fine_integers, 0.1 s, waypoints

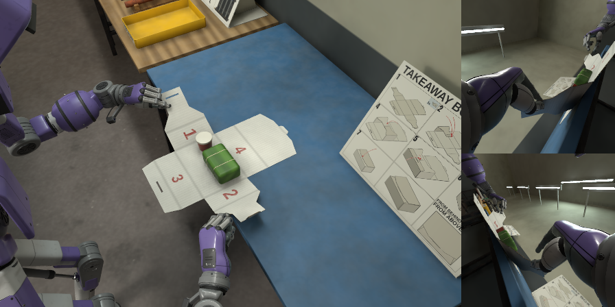R 509 -245 63, 74 55 -39, -4 61 79, 10, tips 15 29 125, 15 64 126, 7 44 74, -10 40 66. L 522 214 76, 80 -49 -36, -3 56 -83, 0, tips 16 -39 124, 17 -52 125, 6 -45 64, -10 -43 57. Base. Camera 353 -712 867, 24 62 -75, 90 -44 -7
50915,-24523,6276,4158,21025,10506,968,1491,2909,12460,1511,6382,12557,651,4372,7434,-991,4016,6592,52240,21356,7569,-5682,20201,-10552,0,1555,-3930,12415,1685,-5182,12509,636,-4480,6412,-997,-4272,5750,0,0,0

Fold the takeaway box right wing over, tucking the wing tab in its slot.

51077,-24406,6173,4098,21127,10320,978,1499,2899,12462,1492,6417,12558,647,4353,7477,-989,4016,6600,52258,21353,7556,-5671,20260,-10477,0,1700,-4568,12211,1783,-4586,12317,637,-4480,6400,-997,-4281,5752,8,-4,0
